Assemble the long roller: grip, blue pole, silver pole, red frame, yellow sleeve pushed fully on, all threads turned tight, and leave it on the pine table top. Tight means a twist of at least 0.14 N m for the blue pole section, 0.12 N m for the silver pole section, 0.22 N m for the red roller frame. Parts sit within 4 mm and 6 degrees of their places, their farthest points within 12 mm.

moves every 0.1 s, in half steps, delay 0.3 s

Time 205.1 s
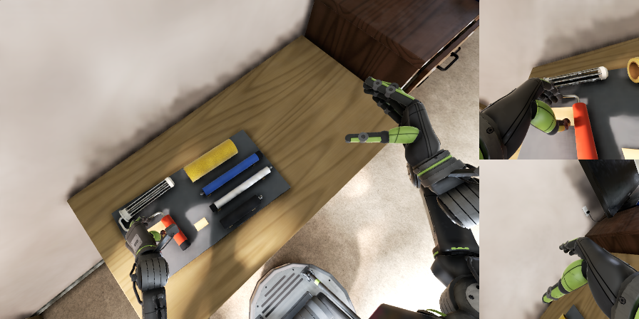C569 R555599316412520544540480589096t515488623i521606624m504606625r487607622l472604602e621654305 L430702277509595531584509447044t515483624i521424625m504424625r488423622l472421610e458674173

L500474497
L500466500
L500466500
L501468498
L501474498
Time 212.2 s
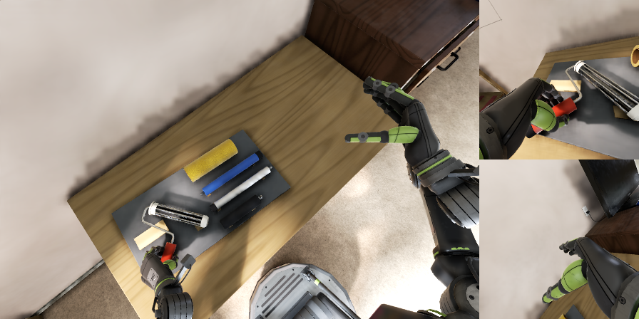C569 R555599316412520544540480589096t515488623i521606624m504606625r487607622l472604602e621654305 L441705257508593535592507461029t517477624i520431625m504433625r487435622l472436610e459679154

hold
Lt500499500
Lt500499500
hold
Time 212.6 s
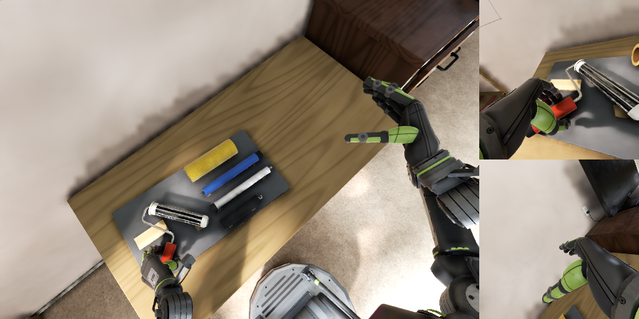C569 R555599316412520544540480589096t515488623i521606624m504606625r487607622l472604602e621654305 L441705257508593535592507461045t515484624i521423625m504424625r487423622l472421609e459679154

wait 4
L501496498
L501486498
L501472498
L501460498
L500456497
L501458498
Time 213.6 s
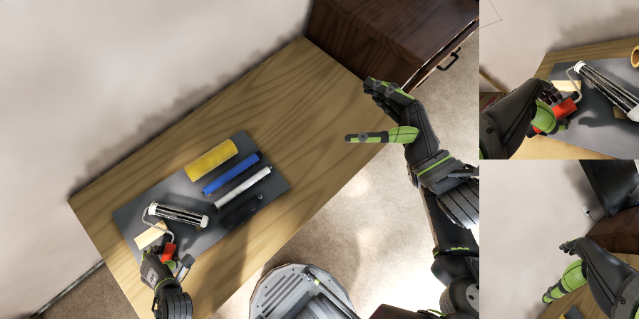C569 R555599316412520544540480589096t515488623i521606624m504606625r487607622l472604602e621654305 L441704257508593535592507461044t515483624i520423625m504424625r487423622l472421609e459679154

L501466498
L500478500
L501490498
L501494498
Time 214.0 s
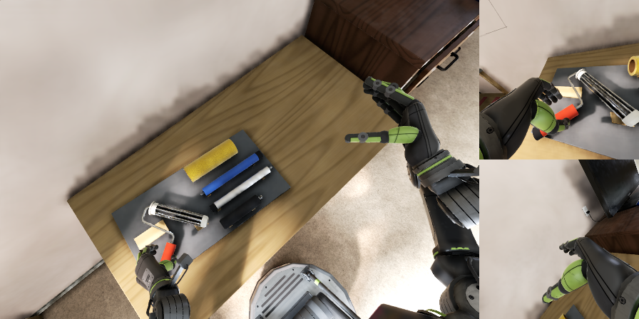C569 R555599316412520544540480589096t515488623i521606624m504606625r487607622l472604602e621654305 L441694257508593535592507461044t515483624i520423625m504424625r487423622l472421609e457676156

hold
hold
hold
hold
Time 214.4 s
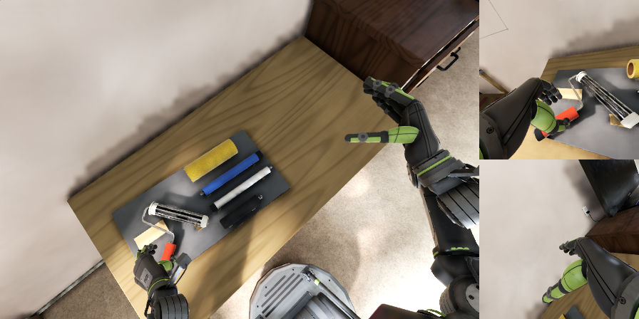C569 R555599316412520544540480589096t515488623i521606624m504606625r487607622l472604602e621654305 L441692257508593535592507461044t515483624i520423625m504424625r487423622l472421609e457675157

hold
L501500498
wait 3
R499510502504498495500t500511501i500489501m500488500r500488500l500491504 L517496507502504501500t500502500i501498500m500498500r500498500l500498500
R496526505507494490500 L536494519500510503500
R495538511511492485500t500513501i500487500m500488500r500489500l500493503 L553492529499514504500i500499500e502500528
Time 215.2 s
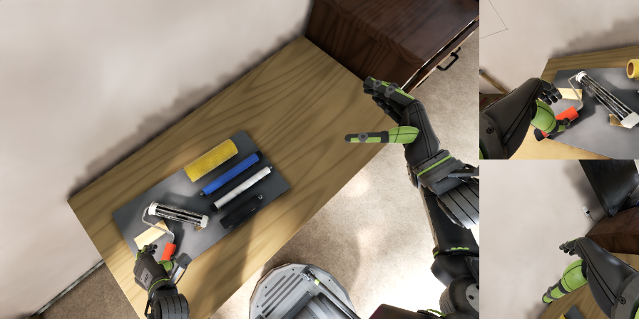C569 R555599316412520544540480589096t515488623i521606624m504606625r487607622l472604602e621654305 L441692257508593535592507461044t515483624i520423625m504424625r487423622l472421609e457675157

R492548514514490481500t500512500i500489500m500488500r500489500l501492503 L564488534500516507500
R490558517518488479500t500512500i500488500m500488500r500488500l501481503 L576488541500520507500
R488564516519488477500t500511500i500488500m500488500r500488500 L584488544500522507500
R488568513519488474500t500511500i500488500m500488500r500488500l500493500 L587488547499524509500
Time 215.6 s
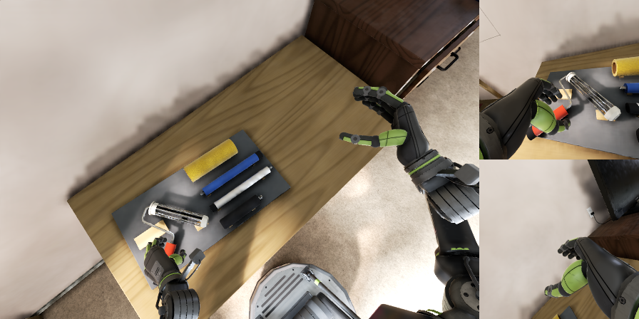C569 R554606318412526541534471590076t515501625i521591625m504593625r488594622l472595606e627659302 L450691262508594534588510453048t515485624i521422625m504422625r487421622l472419609e457676161

R487568515519486474500t500503500i500498500m500499500r500494500l500499500e559522457 L587488547499524509500
R485568517519486474500t501517497i500492499m500496499r500495500l500498500e555514459 L587488547500524507500
R485566517521488475500t500503500i500498500m500497500e546510464 L586488545500524507500
R485566514521488475500t500501500m500499500 L586488545500524507500
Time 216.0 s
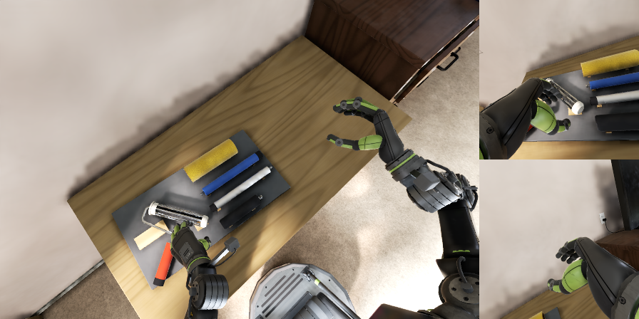C569 R551621322415537537518453587046t515515625i521576625m504577625r488578622l473579609e641667293 L469689272508594532578514439048t515485624i521422625m504422625r487421622l472419609e460678172

R485568514519486474500t501513497i500492498m500494499 L586488545500524507500e523488567
R484566515519486474500t500499500i500501500m500498500 L586490545500522507500
R484566515519486474500i500502501 L578496542500522507500
R485566514519486474500i500505501 L558518530499516504500
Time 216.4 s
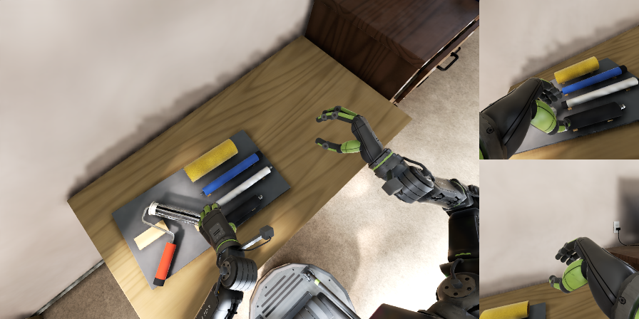C569 R548637326419548535498439579038t515521624i521573625m504576625r488575622l473576609e652670285 L488687283508595530564518425048t515485624i521422625m504422625r487421622l472419609e465678186

R485566514521488475500i500501500m500501500 L531538515499508502500
R483566513521488475500 L512538504500504500500
R483564513518486476500 L504528498
R486558512517488477500 L500516497
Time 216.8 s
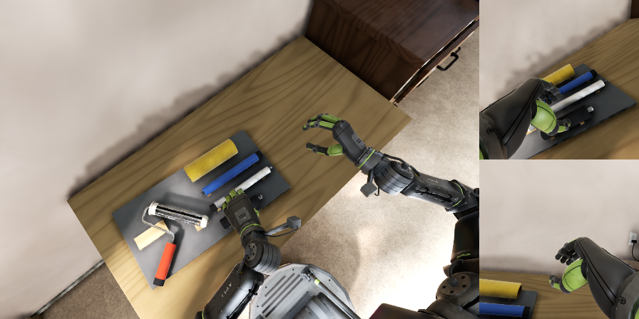C569 R545653330426558534477431568037t515521624i521574625m504573625r488575622l473576609e656668282 L503690291507596527553520417048t515485624i521422625m504422625r487421622l472419609e471677198

R489550512514490481500
R490536507512492484500 L500500497
R492524504508494489500 L500498497
R497512500
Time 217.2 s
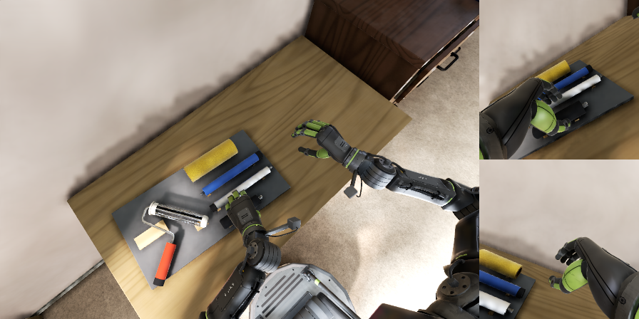C569 R542666333433565536460428557038t515520624i521574625m504574625r488575622l473576609e656668283 L504695292508596528552520417048t515485624i521422625m504422625r487421622l472419609e473680197

R500502497501500498500
hold
R500496497
hold
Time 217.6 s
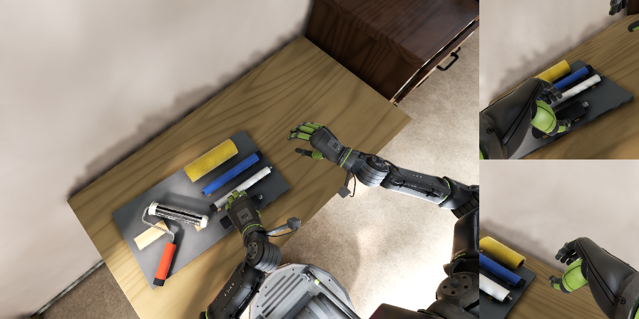C569 R541673335438569537452428550038t515520624i521574625m504574625r488575622l473576609e655667284 L504696292508596528552520417048t515485624i521422625m504422625r487421622l472419609e473680196

hold
R500496497
R500494497 L498498496
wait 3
L499512502500500503500
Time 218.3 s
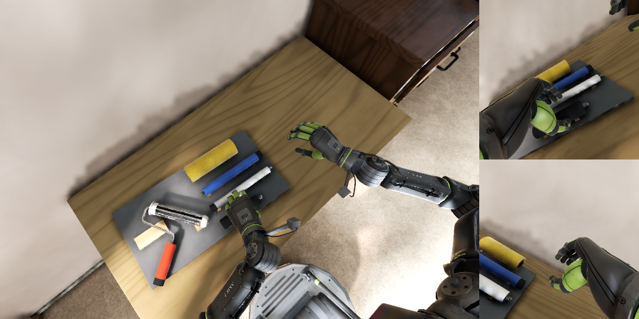C569 R541672335438569538452429550038t515520624i521574625m504574625r488575622l473576609e655667284 L503695291508596528552520417048t515485624i521422625m504422625r487421622l472419609e472680196

L498526503
L499532502
L498532499500498500500t500495500i500505500m500505500r500505500l500506500
L498528499e504506495
L501520498t500495500i500505500m500505500r500505500l500506500
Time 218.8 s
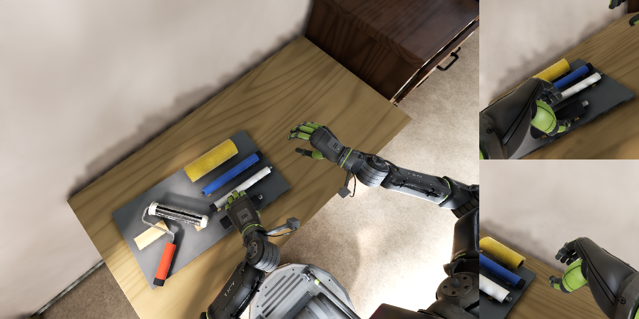C569 R541672335438569538452429550038t515520624i521574625m504574625r488575622l473576609e655667284 L503699292507596528551520417048t515485624i521422625m504422625r487421622l472419609e473681196

L500510497t500496500i500505500m500505500r500506500l500506500
Lt500496500i500505500m500505500r500506500l500506500
Lt500496500i500505500m500505500r500506500l500505500
Lt500496500i500499500m500501500r500506500l500505500
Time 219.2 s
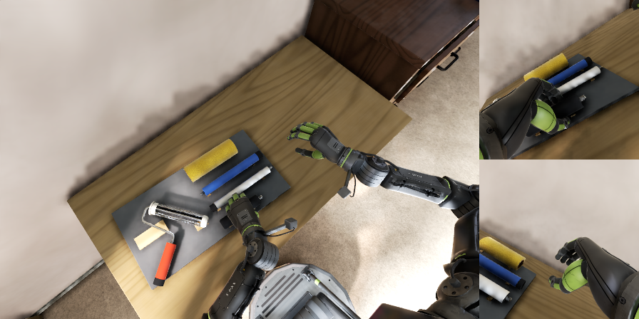C569 R541672335438569538451429550038t515520624i521574625m504574625r488575622l473576609e655667284 L503705293506596528552520417038t515480624i521427625m504427625r487426622l472425609e474683194

Lt500493499i500504499m500502499r500502499l500503500
Lt501478494i500512497m500506498r500504499
Lt503465487i500520494m500510496r501506498
Lt504463485i499521493m500510496
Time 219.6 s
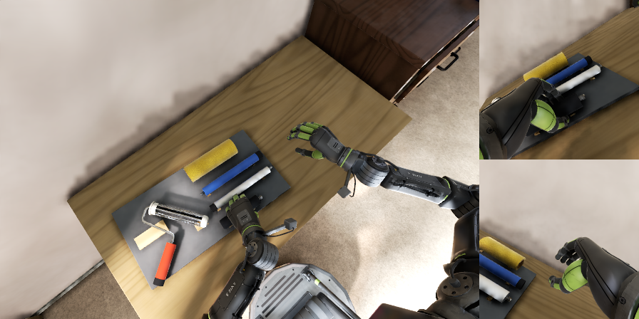C569 R541672335438569538452429550038t515520624i521574625m504574625r488575622l473576609e655667284 L503705292506596528552520417032t515478625i521430626m504431626r487432622l472432609e474684194

Lt504463485i499522493m501512496r501506498l500502500
Lt503464485
L500494497i500523493
L500478497i499522493l501502500
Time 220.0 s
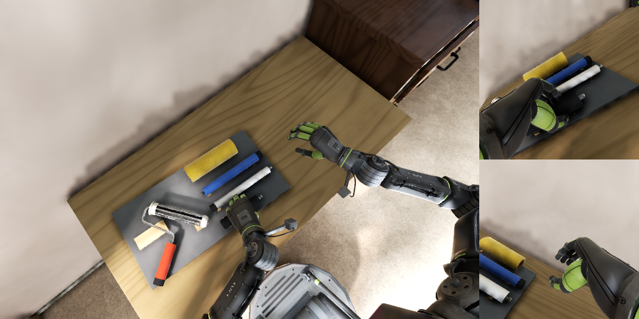C569 R541672335438569538452429550038t515520624i521574625m504574625r488575622l473576609e655667284 L503706292506596527552520417027t516474624i521431625m504432625r488433622l472433609e474684194

L500458497
L494438495503500502500
R496498495 L483426490506498505500
R483500490497500498500 L459430475516494509500e467478481
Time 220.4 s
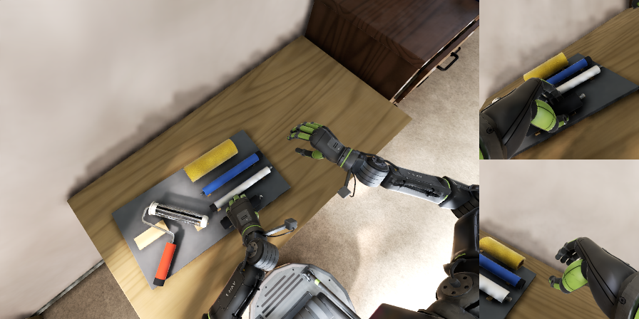C569 R541672335438569538452429550038t515520624i521574625m504574625r488575622l473576609e655667284 L503704292506596527552520417027t516474624i521432625m505433625r488433621l472435609e474683194

R465504487492502494500e468504524 L437442464524492515500
R446508483487504488500 L425456457527492517500
R431510479483504485500 L423462456530492517500
R417514474479504485500 L425466457531492518500
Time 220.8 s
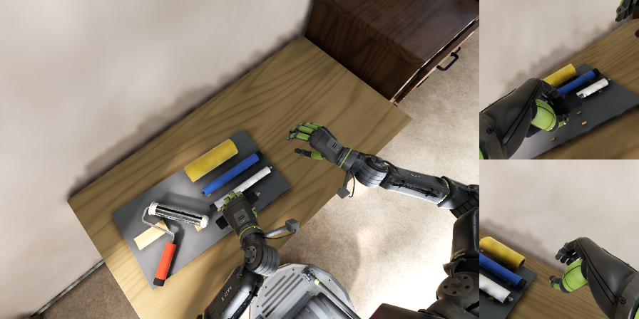C569 R539673334438570537451429551038t515520624i521574625m504574625r488575622l473576609e654667285 L499690290502594534553528420027t517474624i520432625m505433625r488434621l473436609e469679194

R408516473479504482500 L425466460530490520500
R407516471477502481500 L424466459529490518500e481496421
R405516470477504481500 L425466457529492518500e483494421
R405516470477504481500 L426466458531492518500e491496424
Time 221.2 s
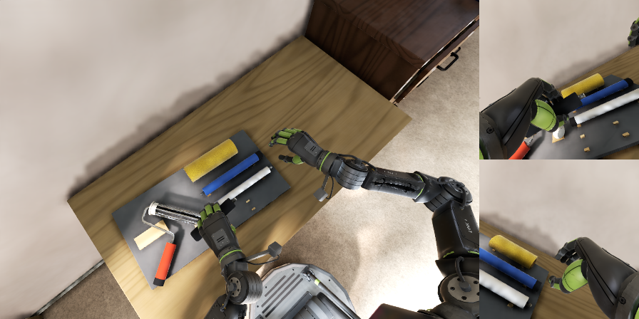C569 R525676330447580529447442561038t515520624i521574625m504574625r488575622l473576609e637672292 L481681282487584553552551432027t517474624i520432625m505433625r488434621l473436609e462679177

R407518471477504481500 L427470461530490517500
R410520474479504482500 L432472465525492516500
R419524475480504483500 L442476470522494514500
R443536483485504489500 L458480476519494511500t501464485r500504499l499501500
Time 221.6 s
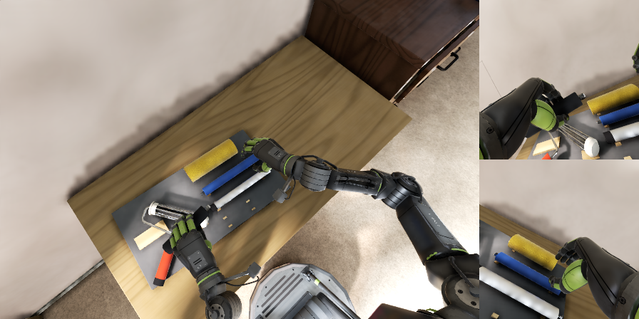C569 R504681324460591514441463572038t515520624i521574625m504574625r488575622l473576609e609676297 L463673274472567569548572450027t517474624i520432625m505433625r488434621l473436609e459678160

R472546492494502495500 L470484483513494509500
R492542497 L486490492
R503528500 Ll500499500
R504514501 L503496500502500501500
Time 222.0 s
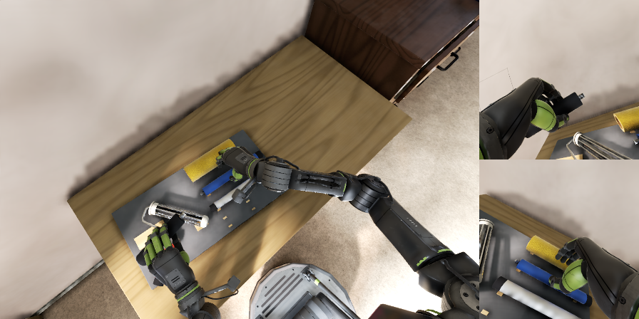C569 R487688318472596501440482578038t515520624i521574625m504574625r488575622l473576609e587674295 L449668268462550577542584466027t517474624i520432625m504433625r488434621l473436609e460679149

R502504501
Lt500464485m500510497l501501500
hold
R503498500
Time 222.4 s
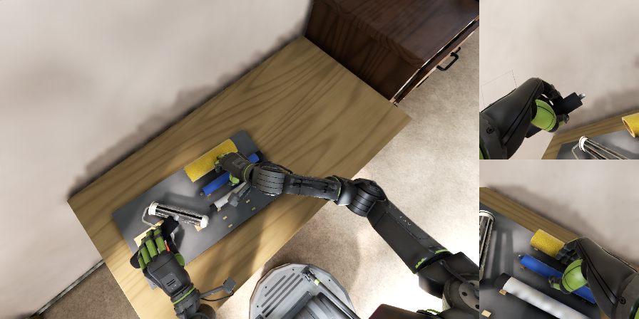C569 R486695318473596500440483578038t515520624i521574625m504574625r488575622l473576609e587677293 L447666267459547578540586469027t517474624i520432625m504433625r487434621l472436609e460679147

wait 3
R504498501 L504498501
hold
L504496501
R504498498
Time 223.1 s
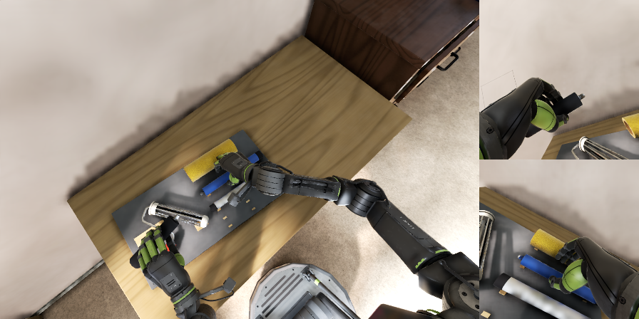C569 R486695318473596501440482578038t515520624i521574625m504574625r488575622l473576609e587677293 L447666267459547578540586469027t516474624i520432625m504433625r487434621l473436609e460679147

hold
R503498500
R502506501498500499500
R499520502496502499500e500500500
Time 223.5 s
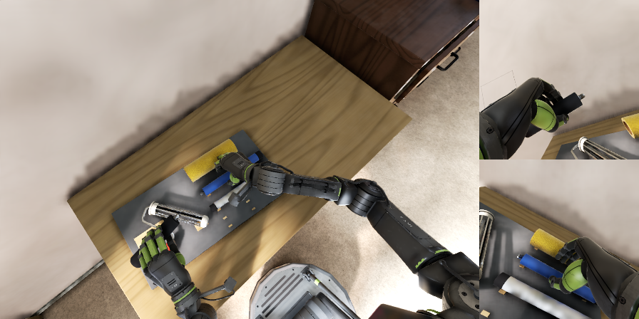C569 R486696318473596501440482578038t515520624i521574625m504574625r488575622l473576609e587677293 L447666267459547578540586469027t516474624i520432625m504433625r487434621l473436609e460680148

R500532500
R502534501
R503532500t500504500i500495500m500495500r500495500l500495500
R501526498 Lt499464484l499501500
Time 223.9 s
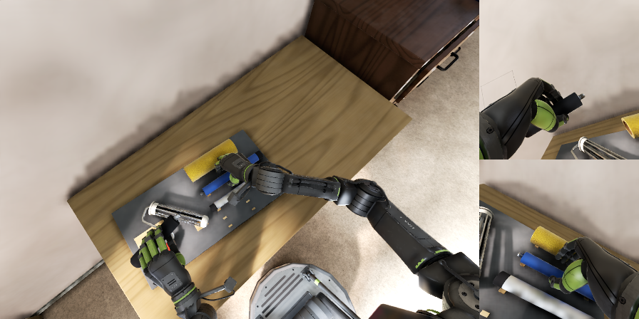C569 R486699318473596499440484579038t515520624i521574625m504574625r488575622l473576609e587677293 L447666267459547578540586469027t516474624i520432625m504433625r487434621l473436609e460680148

R501516498t500504500i500495500m500495500r500495500l500495500
R503506500t500503500i500501500m500501500r500495500l500495500
Rt500503500i500501500m500501500
Rt500503500r500499500l500498500
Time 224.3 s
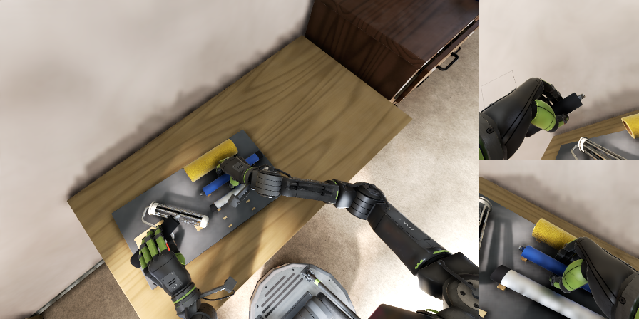C569 R486706318473596499440484579032t515524624i521570625m504570625r488570622l473572609e588680291 L447666267459547578540586469027t515474624i520432625m504433625r487434621l472436609e460680148

Rt500503499i500496499m500498499r500498499l500498500
Rt501515496i500489498m500494499r500496499
Rt503528489i499482495m500491497r500495498
Rt504535484i499478493m500489496r501494498l500497500
Rt504532485i499480493
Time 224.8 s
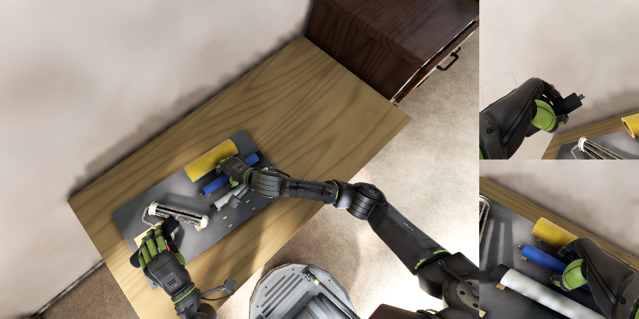C569 R486706318473596499440484579028t515527624i521571625m504571625r487569622l472568609e588680291 L447666267459547578540586469027t515474624i520432625m504433625r487434622l472436609e460680148

R503486500t503531487i499479494m501490497
R501468498t503528488i499480494r500495499l501497499
R503442500501500498500t502525490i500482495m501492498r500496499
R503424500505494496500t500522492i500485496m500494498l500499500 Lt500464485l501500500
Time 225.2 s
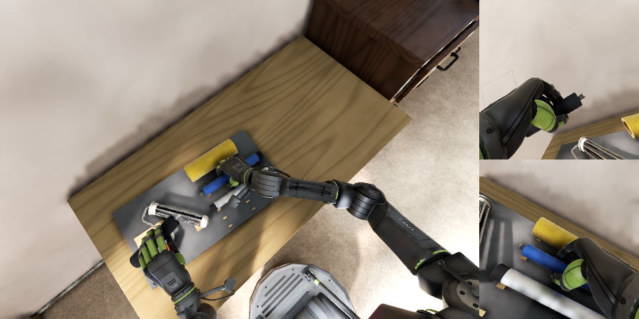C569 R486706318473596499440484578023t516531623i521569625m504569625r488568621l472567609e589680291 L447666267459547578540586469027t515474624i520432625m504433625r487434622l472436609e460680148

R504422501513488492500t499518494i500487497m500495499r500498500l499500500
R506432499521484485500t498515495i500489497
R508442499523480482500t498513496i500490498m500496499r500498500 Ll500502499
R508446499526478482500t498512497l501500500
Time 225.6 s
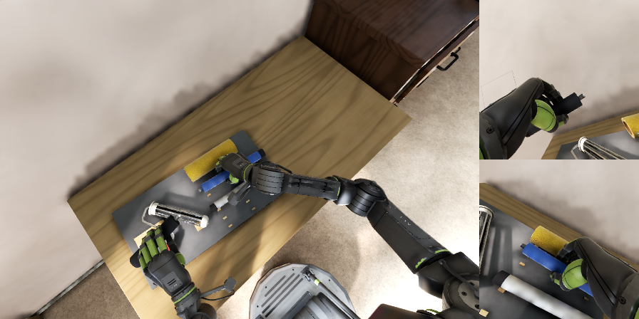C569 R486696318475597500438484577023t517530623i521569625m504568625r488566621l473565609e587676293 L447666267459547578540586469027t515474624i520432625m504433625r487434622l472436610e460680148

R507448500526478482500i500491498m500497499
R509448501524478481500t499514496e493454517
R510446500524480481500e494456515
R508446499523480482500t499514496e492456514
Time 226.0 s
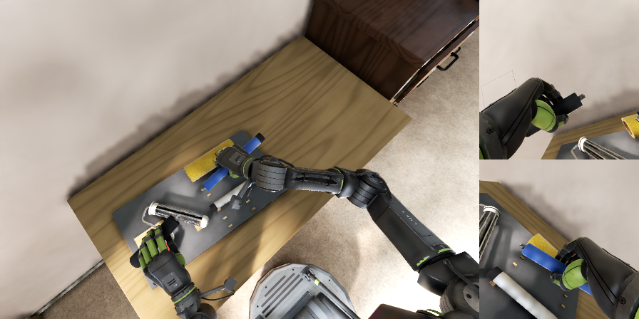C569 R487684319484598512428481566024t516529624i521569625m504568625r487567622l472565609e585668297 L447666267459547578540586469027t515474624i520432625m504433625r487434622l472436609e460680148

R508448499523478482500 Le494494501
R510444500524478481500
R508448499524480481500
R508456499524480481500
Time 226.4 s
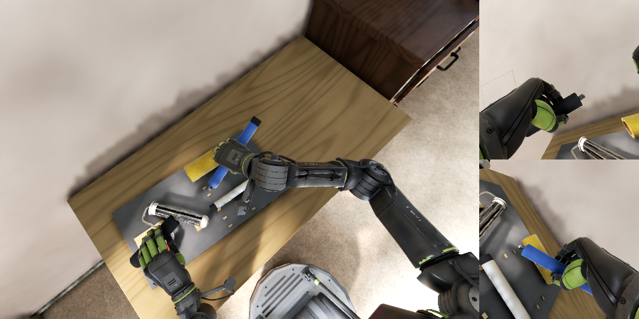C569 R489672320496595530414482547024t515528624i521568625m504568625r487567622l473565609e583658301 L447666267459547578540586469027t515474624i520432625m504433625r487434622l472436609e460680148

R508462499524480481500
R510466500524480481500
R511470498524480478500
R510472500524480478500
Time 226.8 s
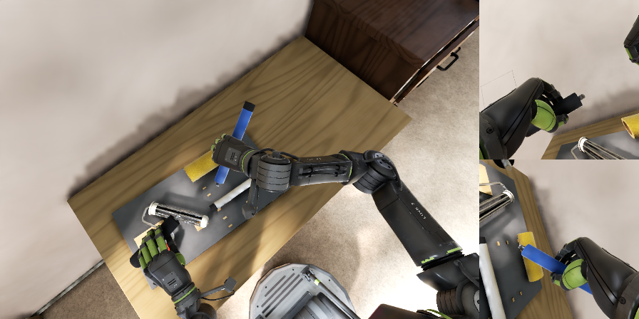C569 R491662320503589545406487532024t515528624i521568625m504568625r487567622l473565609e581649303 L447666267459547579540586469027t515474624i520432625m504433625r487434622l472436609e460679148

R510476500523480479500
R510482500523482479500
R510488500523482479500
R513494499524482478500
